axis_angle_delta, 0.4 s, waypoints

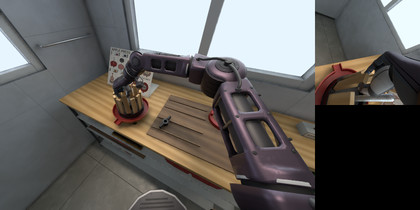R 530 142 203, 18 4 -98, -4 100 3, 13, tips 13 22 105, 13 57 106, 5 37 57, -8 35 51, -18 34 46. Base. Camera 133 -4 527, 71 -3 -70, -4 -100 0

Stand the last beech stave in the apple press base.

position: 0.0 0.0 -0.9; rotation: -0.64 -0.64 0.43 0.1; gripper: 0.0; thumb: 0.1 0.5 -0.1; index: 0.1 -0.5 -0.1; middle: 0.0 0.0 0.0; ring: 0.0 0.0 0.0; little: 0.1 0.0 0.0
base: 0.0 0.0 0.0
